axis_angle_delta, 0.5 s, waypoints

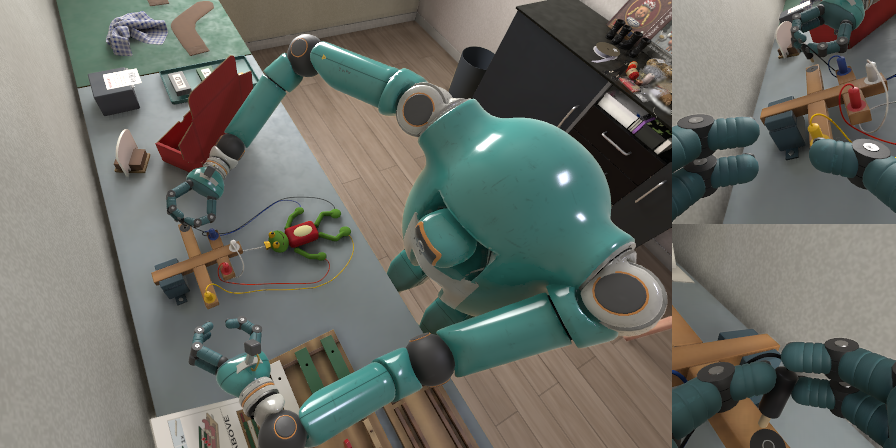R 561 -395 124, 80 59 -10, 57 -71 42, 5, tips 0 -13 130, 12 7 131, -12 11 133. L 585 -113 177, 6 -97 -23, -90 4 -43, 26, tips 0 22 129, 12 -21 130, -12 -21 130. Base. Camera 569 133 865, -36 -39 -84, -83 54 11

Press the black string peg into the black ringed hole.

right position: 0.1 -0.2 -0.2; rotation: 0.59 -0.23 -0.77 0.4; gripper: 0.1; thumb: 0.0 0.3 -0.1; index: 0.0 -0.1 -0.1; middle: 0.0 -0.4 -0.2
left position: 0.0 0.0 0.0; gripper: 2.6; thumb: 0.0 -0.1 0.0; index: 0.0 -0.1 0.0; middle: 0.0 -0.1 0.0
base: 0.0 0.0 0.0
